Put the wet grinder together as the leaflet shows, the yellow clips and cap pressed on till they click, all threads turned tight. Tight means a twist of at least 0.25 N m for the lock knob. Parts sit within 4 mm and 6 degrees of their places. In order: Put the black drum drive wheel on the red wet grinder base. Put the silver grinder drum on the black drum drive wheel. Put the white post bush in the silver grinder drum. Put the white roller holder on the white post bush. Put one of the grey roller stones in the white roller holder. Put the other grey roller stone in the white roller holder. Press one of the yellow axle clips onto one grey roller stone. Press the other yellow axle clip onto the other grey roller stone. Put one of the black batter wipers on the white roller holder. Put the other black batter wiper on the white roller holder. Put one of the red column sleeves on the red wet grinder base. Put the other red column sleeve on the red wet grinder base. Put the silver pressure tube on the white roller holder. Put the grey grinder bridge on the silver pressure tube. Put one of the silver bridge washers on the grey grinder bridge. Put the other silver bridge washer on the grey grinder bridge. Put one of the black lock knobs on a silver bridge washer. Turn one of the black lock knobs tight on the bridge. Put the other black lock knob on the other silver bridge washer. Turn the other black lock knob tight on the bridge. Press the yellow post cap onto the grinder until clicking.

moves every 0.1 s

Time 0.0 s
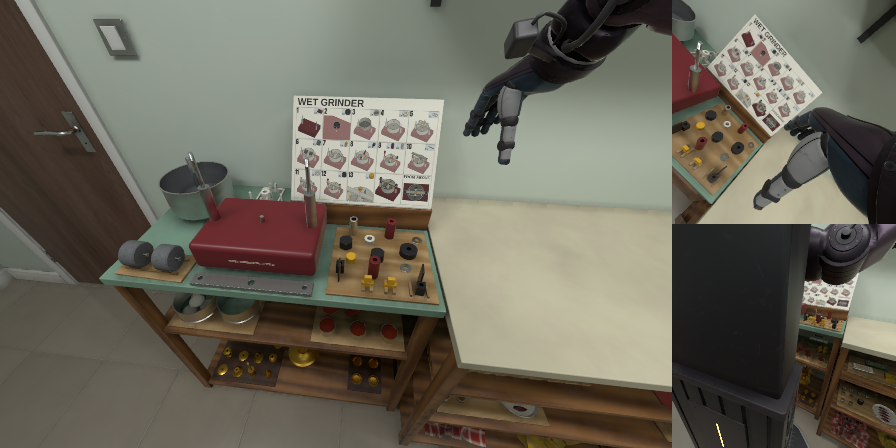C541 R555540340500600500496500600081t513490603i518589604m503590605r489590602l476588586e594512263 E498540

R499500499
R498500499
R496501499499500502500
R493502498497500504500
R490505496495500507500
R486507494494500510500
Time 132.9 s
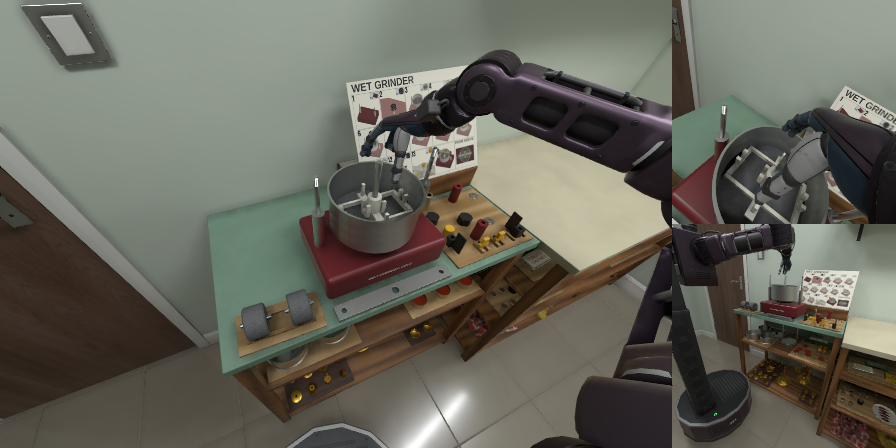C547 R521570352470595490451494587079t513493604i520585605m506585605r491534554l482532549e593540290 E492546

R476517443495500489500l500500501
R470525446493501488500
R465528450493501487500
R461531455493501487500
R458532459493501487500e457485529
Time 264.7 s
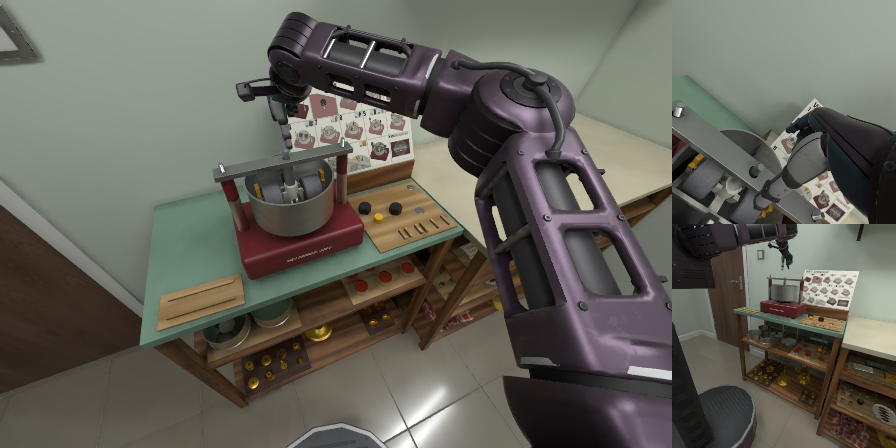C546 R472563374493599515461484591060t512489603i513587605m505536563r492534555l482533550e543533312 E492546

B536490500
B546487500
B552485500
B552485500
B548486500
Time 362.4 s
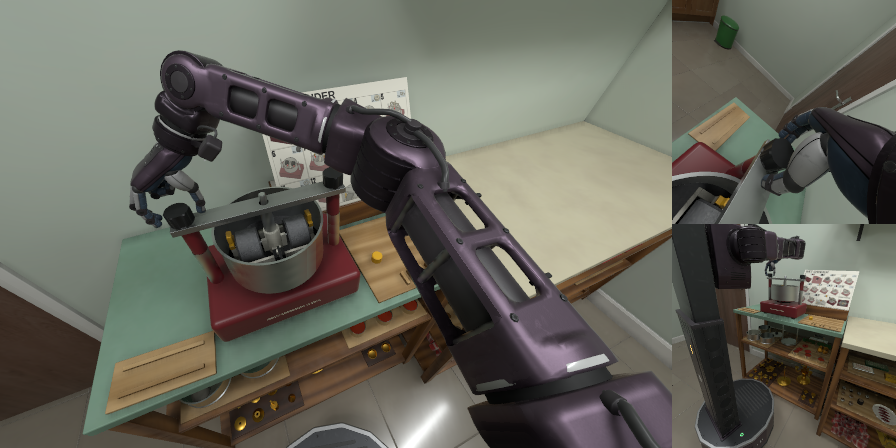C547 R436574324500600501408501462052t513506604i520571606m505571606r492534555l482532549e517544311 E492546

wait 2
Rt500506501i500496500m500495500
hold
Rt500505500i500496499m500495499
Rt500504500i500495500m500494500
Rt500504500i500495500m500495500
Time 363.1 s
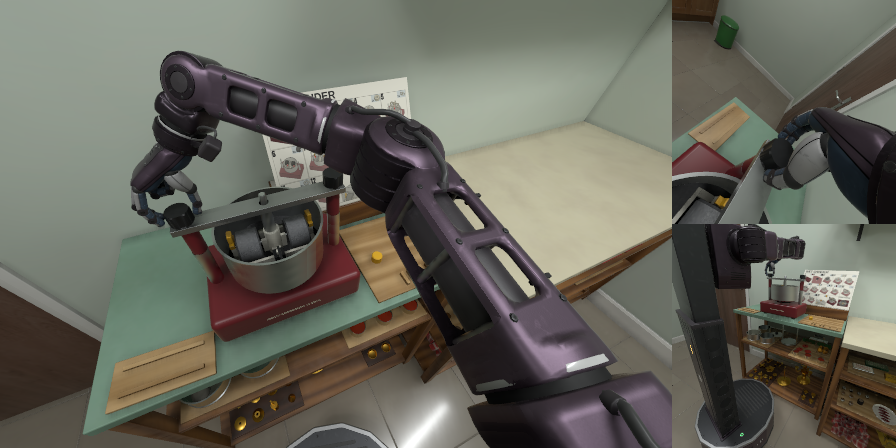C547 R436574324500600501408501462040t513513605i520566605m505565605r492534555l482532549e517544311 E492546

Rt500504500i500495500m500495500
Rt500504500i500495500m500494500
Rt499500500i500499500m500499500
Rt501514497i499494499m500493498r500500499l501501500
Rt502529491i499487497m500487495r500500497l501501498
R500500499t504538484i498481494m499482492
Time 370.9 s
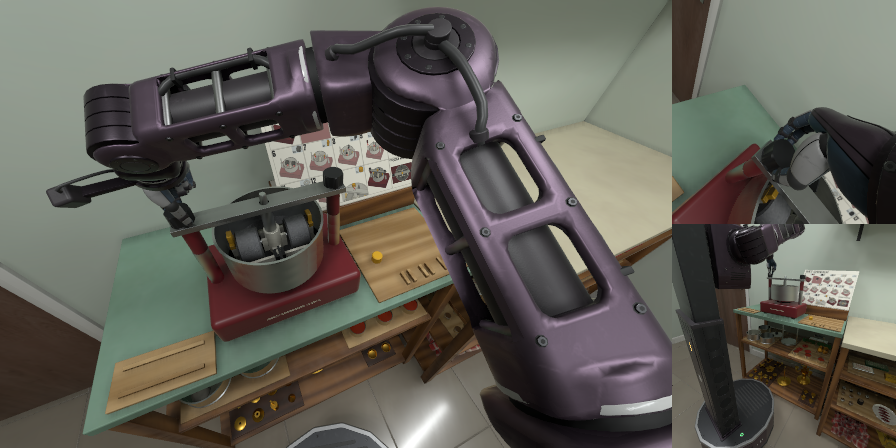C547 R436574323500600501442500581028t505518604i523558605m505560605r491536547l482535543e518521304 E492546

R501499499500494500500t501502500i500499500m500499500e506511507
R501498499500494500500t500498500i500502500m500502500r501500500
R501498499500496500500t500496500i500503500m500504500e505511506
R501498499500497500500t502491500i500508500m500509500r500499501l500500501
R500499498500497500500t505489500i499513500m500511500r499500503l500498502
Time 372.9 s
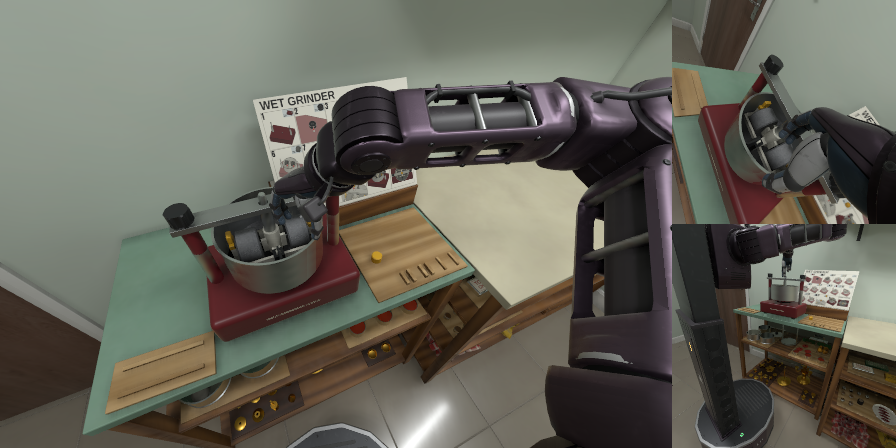C547 R489577319499600500419499558050t512508604i520571605m505571605r492533555l482532550e576534303 E492546

R555533522500491499500
R551535526500491499500
R548537530500491499500
R542539534500491500500
R537542536501492500500
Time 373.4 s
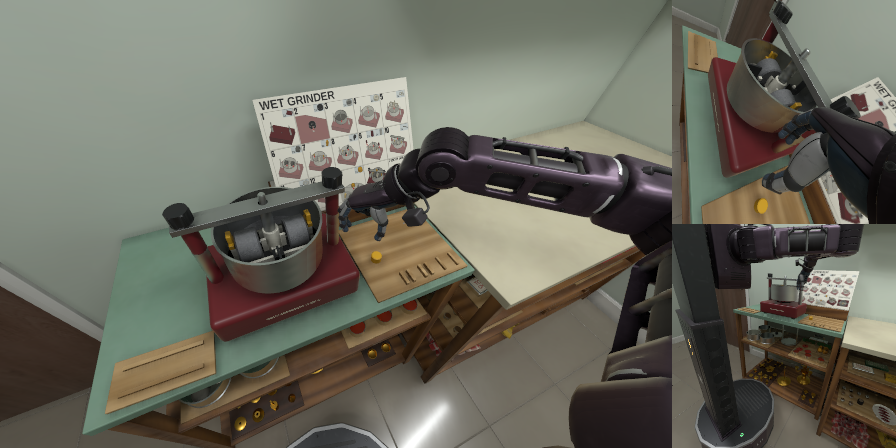C547 R514595333499600499410500544050t512508604i520571605m505571605r492533555l482532550e594550292 E492546

R531546537501492499500
R525550536501492499500
R517552530501493499500
R510551523501495500500e487521511
R504545514501496499500e487519510
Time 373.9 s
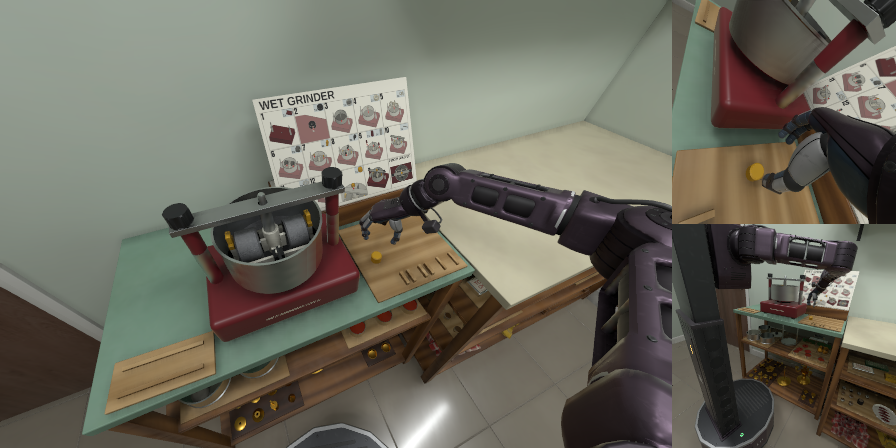C547 R526620349499600499406499533050t512508604i520571605m505571605r492533555l482532550e591562294 E492546

R501536507501497499500e490518506
R500526502501498500500e493514504
R499517500e496508502
R499509499e499504500
Re499502501
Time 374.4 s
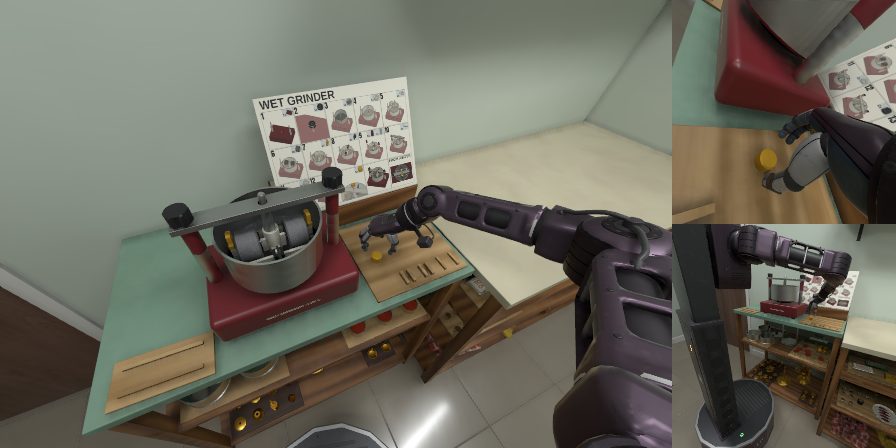C547 R527633351499600500405499530050t512508604i520571605m505571605r492533555l482532550e588568296 E492546

hold
hold
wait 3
R499498499
hold
R499499499
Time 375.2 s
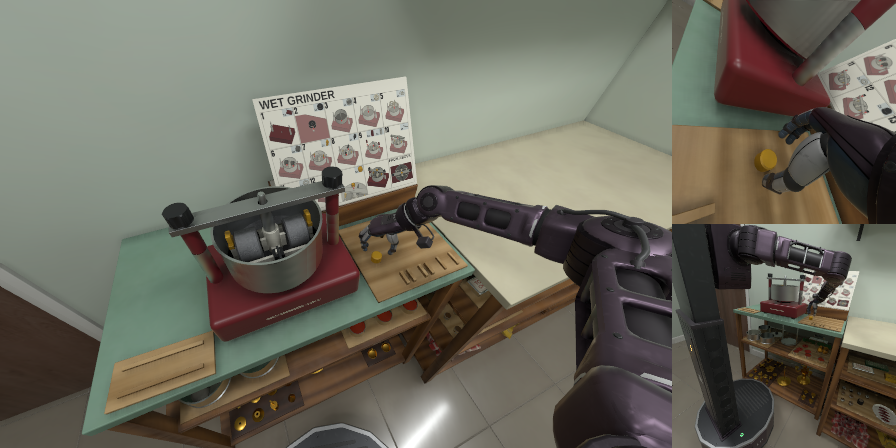C547 R527632351499600500405499530050t512508604i520571605m505571605r492533555l482532550e588568296 E492546

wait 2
R499504499500499499500t500505500i500495500m500495500
R499509499
R499513499t500505500
R499515499t501508499i500496500m500496499r500501499
R499513499t501500500i500499500m500499500r500501500
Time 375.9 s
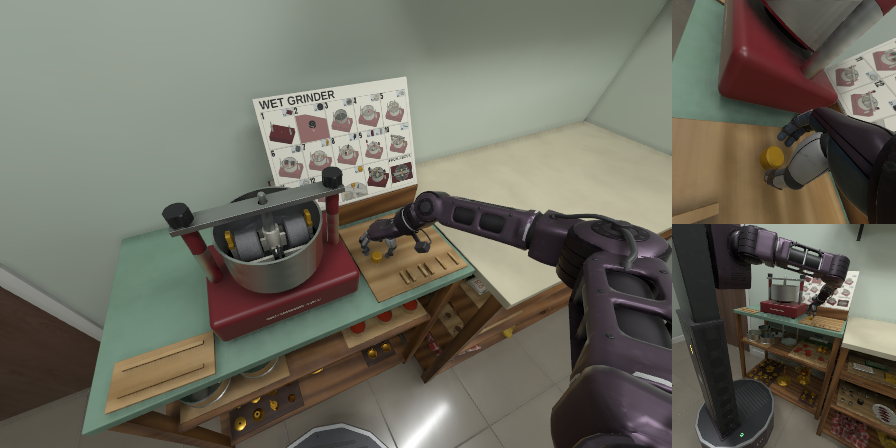C547 R527637351500600500404500529038t512514604i520565605m505565605r492534555l482532550e586571297 E492546

R499509499t500499500
R499505499
hold
hold
hold
Rt500512500i500488500m500488500
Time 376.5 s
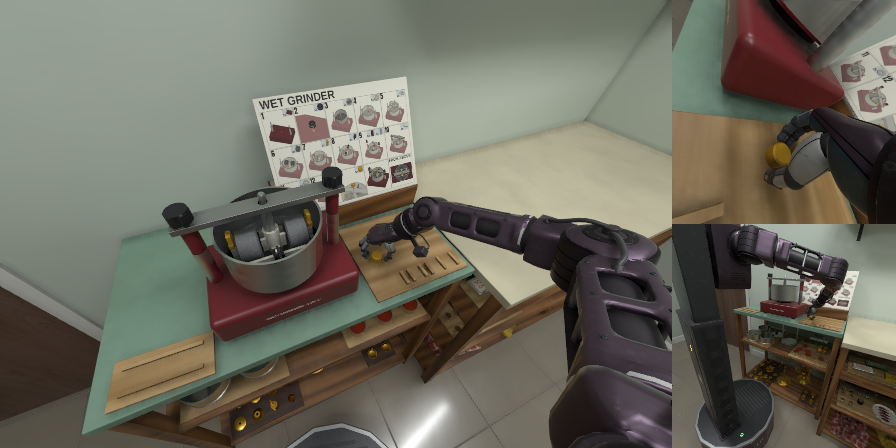C547 R527640351500600500404500529039t513513604i520565605m505565605r492534555l482532550e586572297 E492546

hold
Rt500511500i500491500m500492500
Rt500500499i500498500m500499500
Rt501505498i499496498m500497498r500500499
Rt501511497i499493498m500494498r500500497l500500498
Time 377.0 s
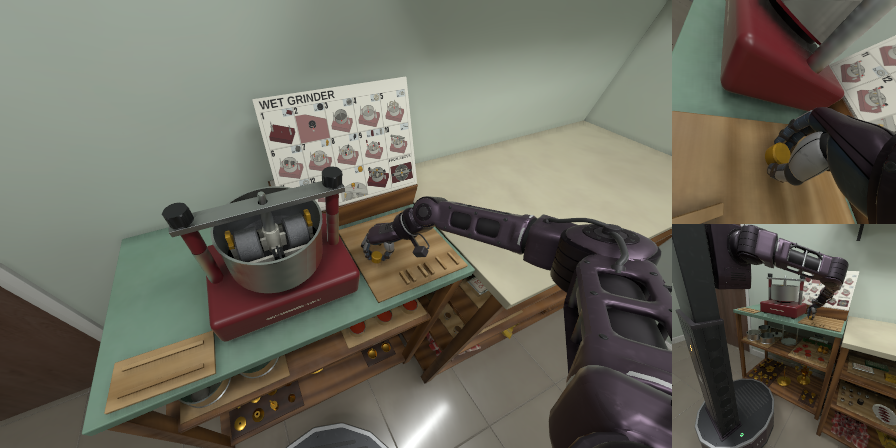C547 R527640351500600500404500529022t512521604i520556606m505555606r492534555l482532550e586572297 E492546

Rt502516496i499492498m500494497
Ri499493498l501500498
Ri498491498m500493498r500500498l501501498
Rr500500498
R499495499r500500498l500500498
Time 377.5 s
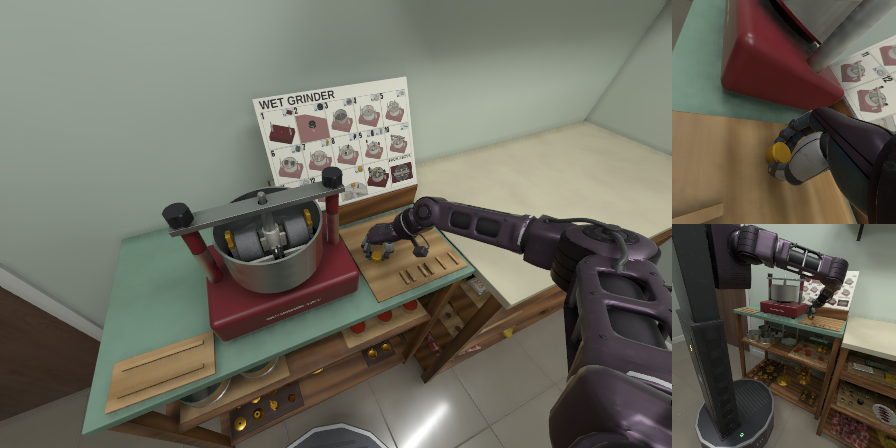C547 R527640351500600500404500529020t512522604i520555606m505554605r492534551l483533547e586572297 E492546

R499488499t502515496r500500498l500500498
R499477497500499500500
R499466493500497500500r500500498l500500498
R497455486500496500500
R494448476500494500500e515474491
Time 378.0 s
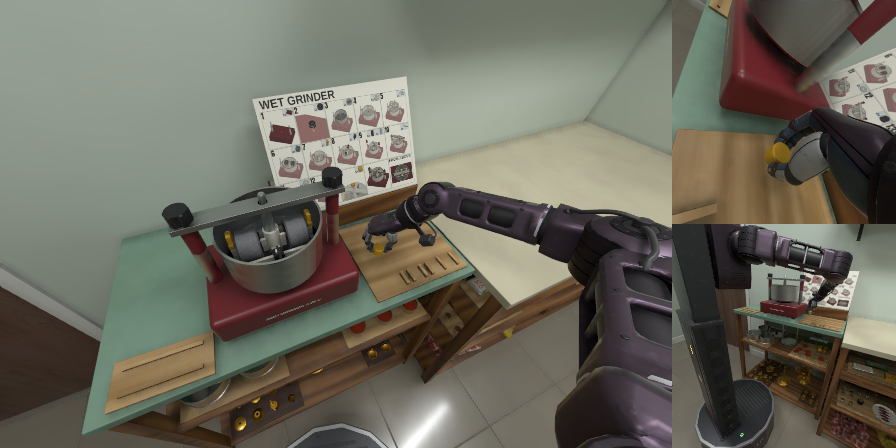C547 R526627349500600500404500526020t513522604i520555606m505554605r492534549l482533544e589566295 E492546

R489446469500493500500r499501499l500501499
R483445463499492500500
R476448463499492500500
R470451465499492500500
R463452469499491500500r500501499l500501500e489478510
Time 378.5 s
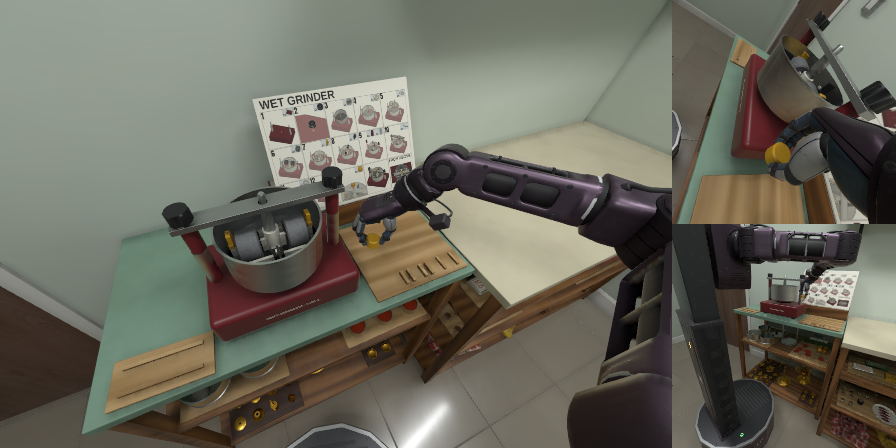C547 R517601332500600501401500514020t513522604i520555606m505554605r491535548l482534543e593555293 E492546

R457453474499491500500e478475518
R452455482499491500500e469474523
R449458489499491500500
R446460497500491500500
R445463505500492500500
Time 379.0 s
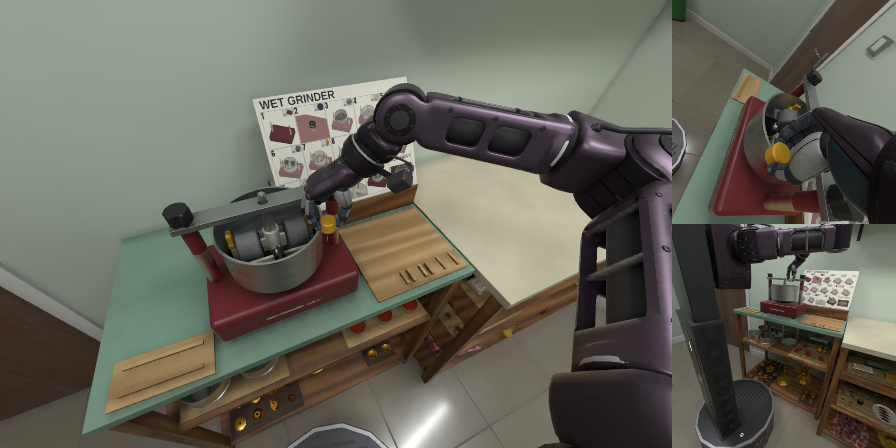C547 R494578325501600500400501498020t513522604i520555606m505554605r491536547l482535543e577542304 E492546

R445467512500493500500
R449474517500494501500
R456482519500495501500e451490512
R466490520501496501500
R477498516
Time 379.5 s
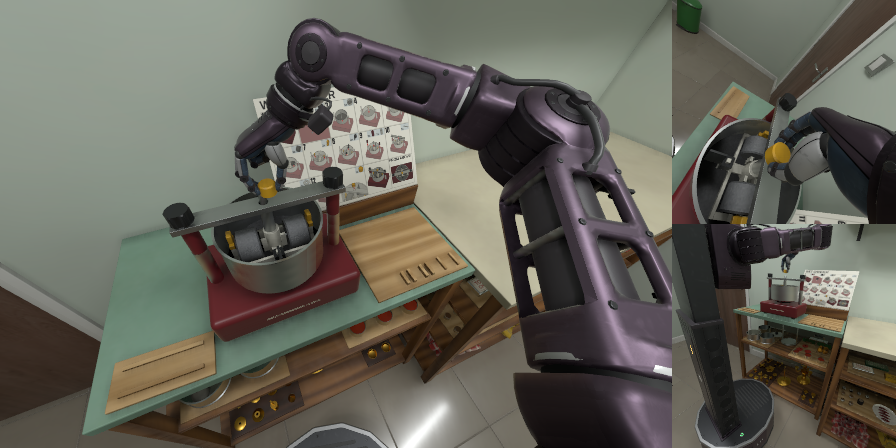C547 R470567333500600499401500487020t513522604i520555606m505554605r491536547l482535543e552536312 E492546

R487506510501499500500
R494508505
hold
hold
hold
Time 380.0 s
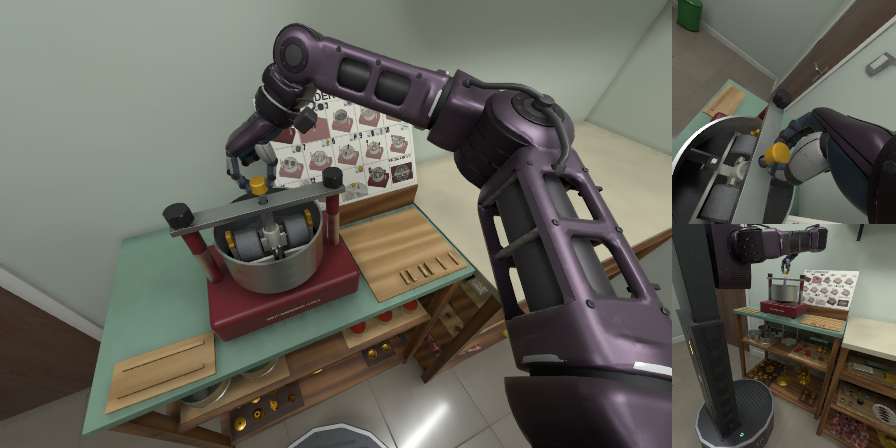C547 R467569336500600500401500486020t513522604i520555606m505554605r491536547l482535543e547538313 E492546

hold
hold
R499502499499500501500
R499503500498500501500
R500505500
R499505499
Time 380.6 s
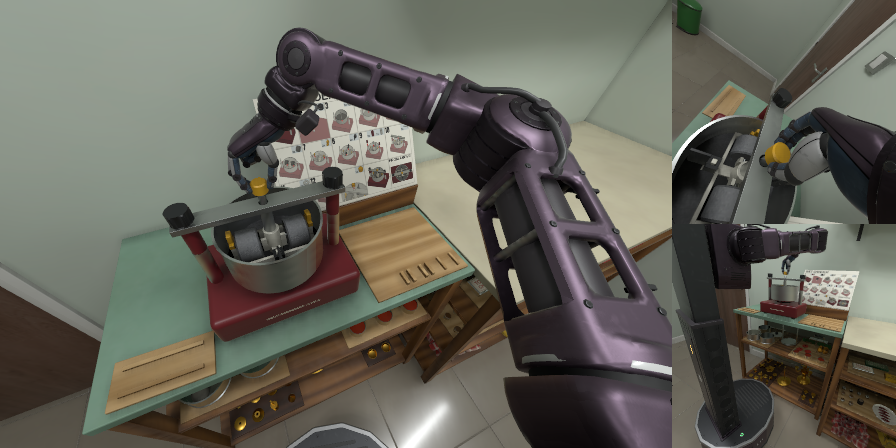C547 R467570337499600498401499487020t513522604i520555606m505554605r491536547l482535543e547539313 E492546

R499505498
R499505498
R500506499
R499506499
R499506498
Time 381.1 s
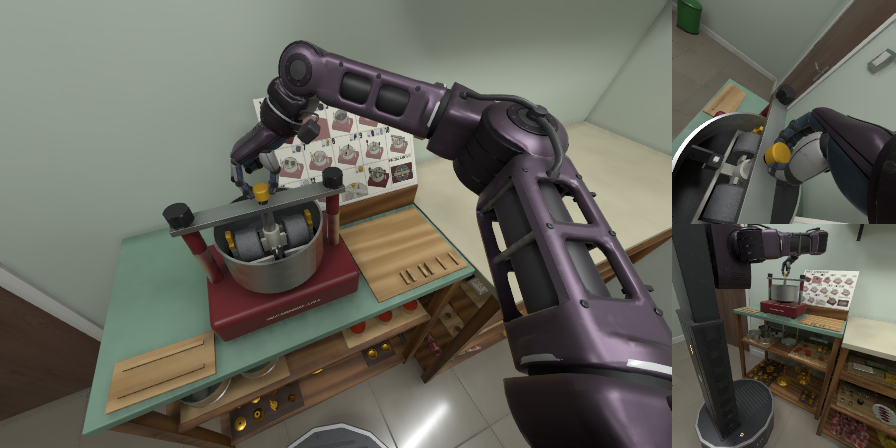C547 R467573337499600498401499487020t513522604i520555606m505554605r491536547l482535543e548541313 E492546

R499505498
R499505499
R499505499
R499505498
R499507498
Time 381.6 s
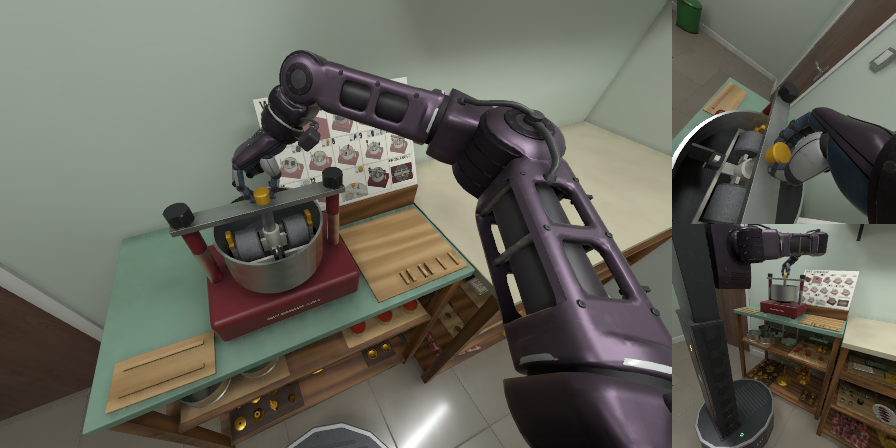C547 R467575337499600498401499487020t513522604i520555606m505554605r491536547l482535543e548542314 E492546

R499507499
hold
R500503499
R500501499
R499499499
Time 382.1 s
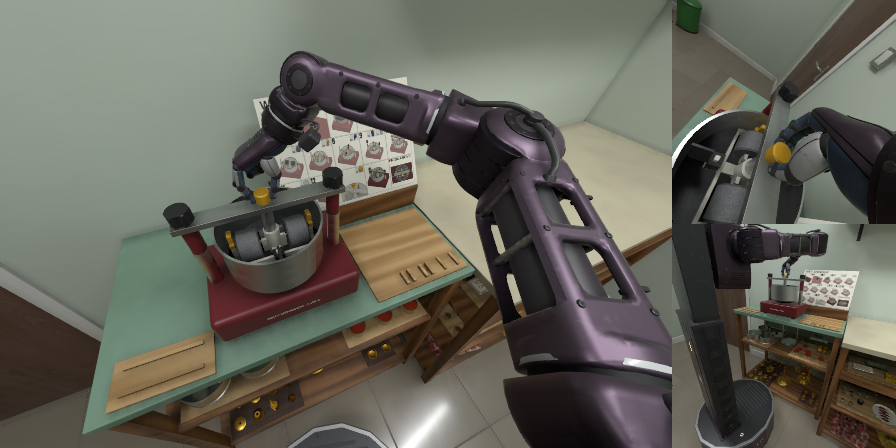C547 R467575337499600498401499487020t512522604i520555606m505554605r491536547l482535543e548543314 E492546

R499498499
hold
R499497498
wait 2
Rt501511497i500494498m499496498
R500497498t500504499i500498499m500498499
Rt500499500i500501500m500501500
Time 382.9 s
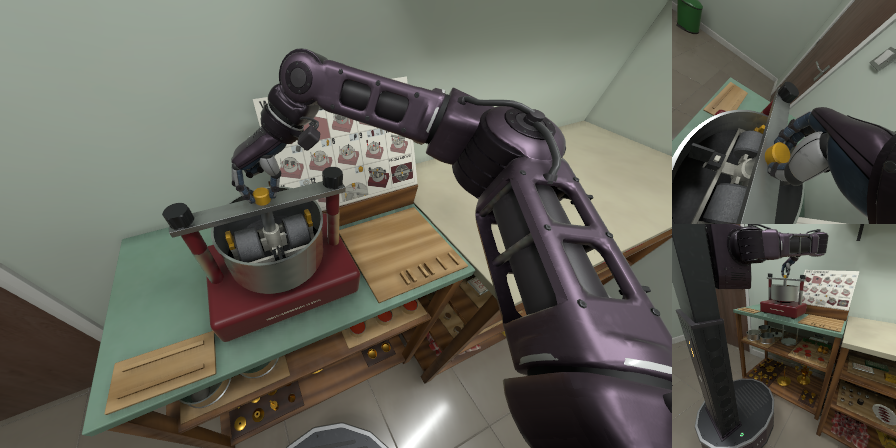C547 R467575336499600498401499487021t512521604i520556606m505555606r491536547l482535543e548542313 E492546

R499495499t500497500i499503500m501503500
R499490499t500495500i499505500m500505500
R500484498t500490500i500510499m500511499r500500501l500500502
R505476494t500493500i500507500m500509500r500498505l500499503e504485496
R512469489500500500500t500497500i500504500m500505500r500499504l501498505e512481494
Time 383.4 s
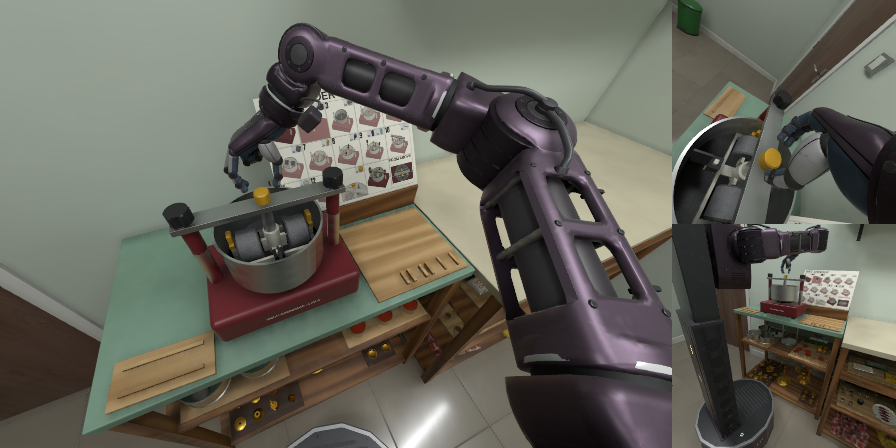C547 R469567335499600498401499487041t512512604i520565606m505566605r491534550l482534545e548539313 E492546

R525467478l500499503e527482491
R536470469m500499500r500500502l500500502e540486487
R541476466l500500501e545483482
R540481468r500500502l500500501e543484480
R533490473r500500502l500500501e536491482
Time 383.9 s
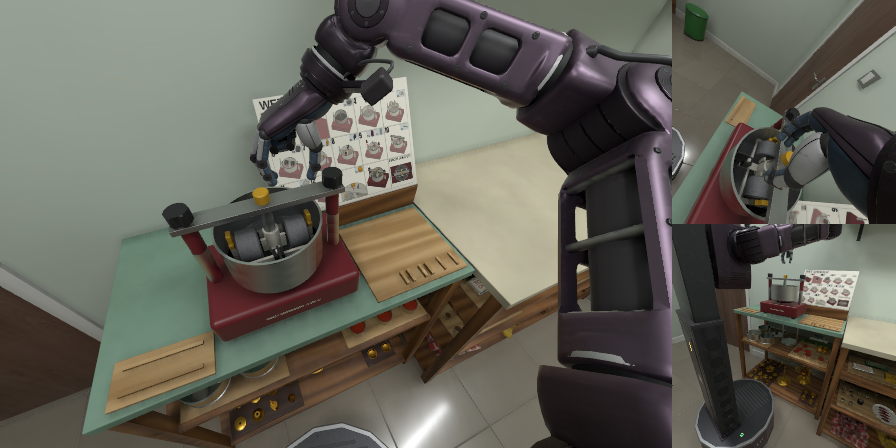C547 R486554321499600499401499487040t512513604i520566606m505565606r491534553l481533548e566530306 E492546

R525498478
R515505486l501500501
R507508493r500500501
R501507497
hold
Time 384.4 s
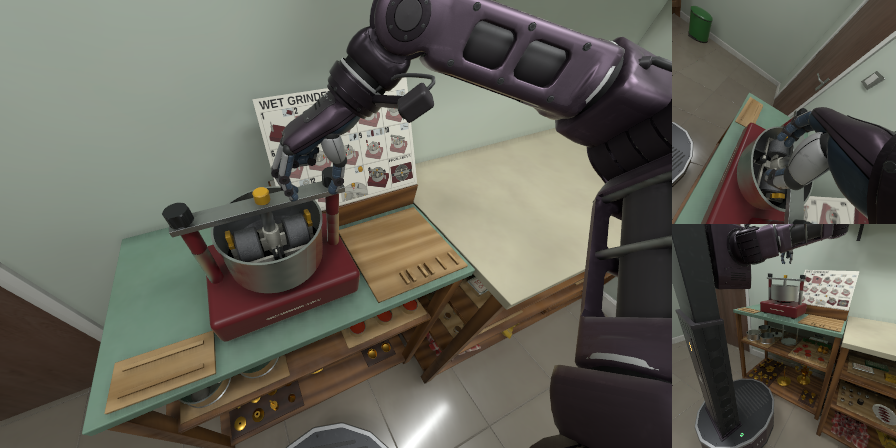C547 R492556316499600498401499486040t512513604i520566606m505565606r491534555l482533549e575531302 E492546

Rl500499501
hold
hold
hold
hold
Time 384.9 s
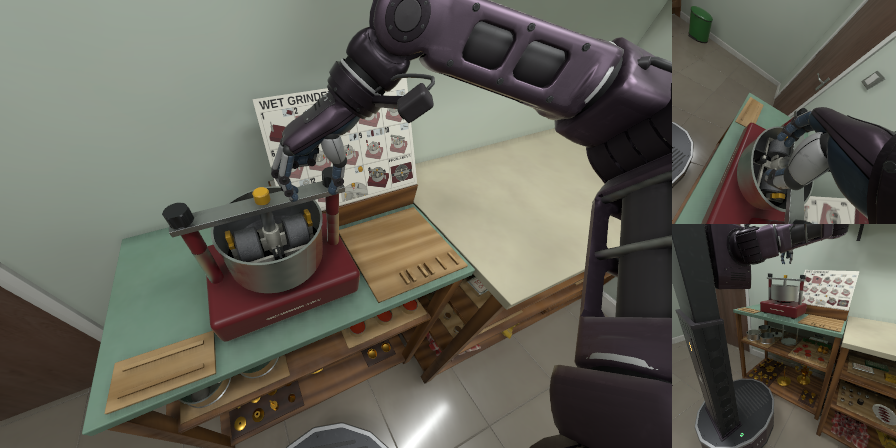C547 R492556316499600498401499487040t512513604i520566606m505565606r492534555l482532550e575531302 E492546

hold
hold
hold
hold
hold
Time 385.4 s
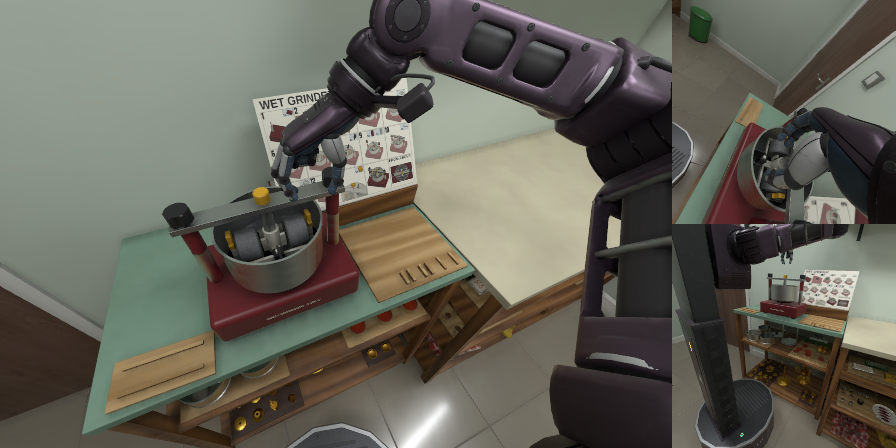C547 R492556316499600498401499487040t512513604i520566606m505565606r492534555l482532550e575531302 E492546

done
